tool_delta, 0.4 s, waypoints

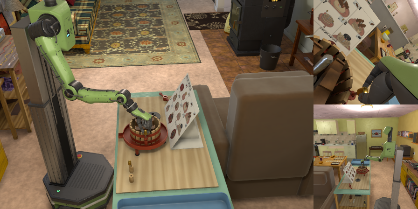R -77 1105 1357, 2 96 -28, 99 -6 -11, 4, tips 16 34 124, 16 60 125, 6 45 62, -11 43 55. Base. Camera 1292, -1 57 82, 100 1 0

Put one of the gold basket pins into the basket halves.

R501499503500500500496t502527489i505474488m500500500r500500500 B500500500
